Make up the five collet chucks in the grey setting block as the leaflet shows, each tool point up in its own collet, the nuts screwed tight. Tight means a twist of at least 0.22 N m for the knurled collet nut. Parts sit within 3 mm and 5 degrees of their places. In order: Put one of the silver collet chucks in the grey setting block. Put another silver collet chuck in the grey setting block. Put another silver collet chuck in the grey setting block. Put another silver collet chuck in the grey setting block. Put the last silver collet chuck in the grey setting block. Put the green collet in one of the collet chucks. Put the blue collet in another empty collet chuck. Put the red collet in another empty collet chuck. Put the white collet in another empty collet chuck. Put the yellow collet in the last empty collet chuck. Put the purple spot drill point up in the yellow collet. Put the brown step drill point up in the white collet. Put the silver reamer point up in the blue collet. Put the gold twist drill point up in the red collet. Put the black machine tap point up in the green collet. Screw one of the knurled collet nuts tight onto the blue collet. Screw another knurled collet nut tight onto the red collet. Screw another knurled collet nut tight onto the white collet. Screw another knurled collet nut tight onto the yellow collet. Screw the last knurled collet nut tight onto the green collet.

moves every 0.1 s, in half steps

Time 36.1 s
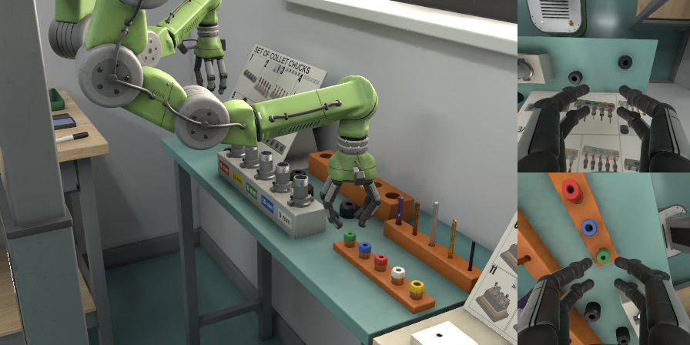C523 R542641532500600500400500493031t518476647i518524647m482524647r482477646e469578506 L462612679501600500455500589042t518529646i518471647m482471646r482529646e423571615

hold
hold
hold
R500500500
hold
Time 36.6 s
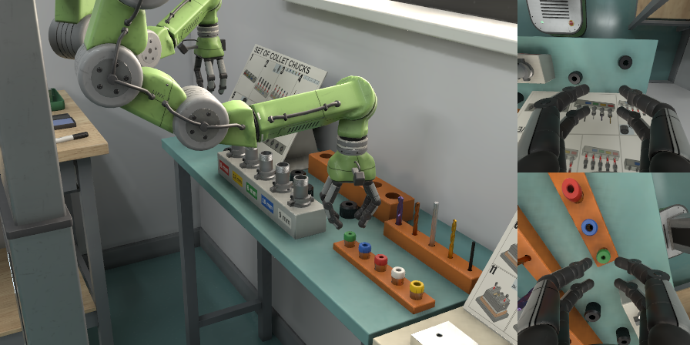C523 R543642532501600500400501493031t518476647i518524647m482524647r482477646e469579506 L462612679501600500455500589042t518529646i518471647m482471646r482529646e423571616

R498500499
hold
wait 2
R498512499e502516501
R498526499t500503500i500497500m500497500r500503500e503518502
